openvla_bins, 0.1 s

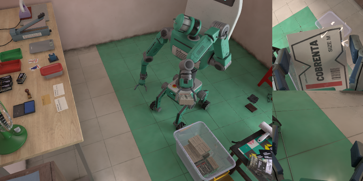R 50 0 2438, -16 88 -44, -98 -12 13, 116. L 307 60 1320, -1 100 1, -100 -1 2, 100. Base. Camera 1960, 0 -68 -74

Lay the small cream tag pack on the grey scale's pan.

128 128 128 128 128 128 255 128 128 128 128 128 128 213 130 127 127
